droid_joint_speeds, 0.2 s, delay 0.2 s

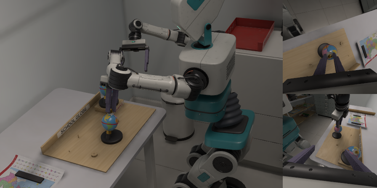R joints 69 35 -49 88 112 -90 132, 463 -50 975, -20 73 -65, 98 21 -7, 128. L joints 113 34 -110 102 -84 101 -136, 455 247 912, 2 40 -92, 31 87 38, 27. Torso joints 273. Base. Camera -430 1705 2018, 38 -77 -52, -92 -39 -8

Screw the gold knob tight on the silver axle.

[0.01, 0.00, 0.01, 0.00, 0.01, -0.01, 0.01, 0.00, 0.12, -0.04, -0.13, 0.00, 0.08, -0.08, 2.23, 0.79, -0.007, 0.000, 0.000, 0.00]
